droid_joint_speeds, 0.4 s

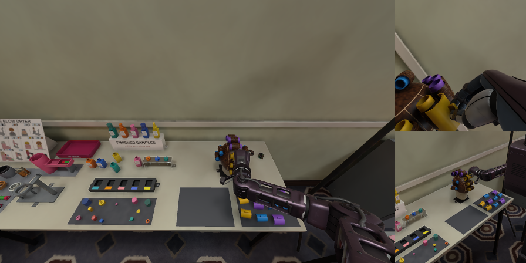R joints 42 46 -79 105 -31 -73 87, 557 -206 1038, 61 -32 -72, 77 1 64, 1, tips 12 33 104, 20 46 105, 5 46 105, -8 36 47, -18 35 43. Torso joints 852. Base. Head 0 42. Camera 135 -3 1580, 74 -1 -67, -1 -100 0

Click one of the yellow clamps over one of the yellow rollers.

[-0.09, -0.05, -0.01, -0.26, -0.38, 0.21, 0.32, 1.00, 0.000, 0.000, 0.000, 0.000, 0.000, 0.000, 0.000, 0.000, 0.000, 0.000, 0.000, 0.000, 0.000, 0.000, 0.000, 0.001, 0.000, 0.000, 0.000, 0.00, 0.00]
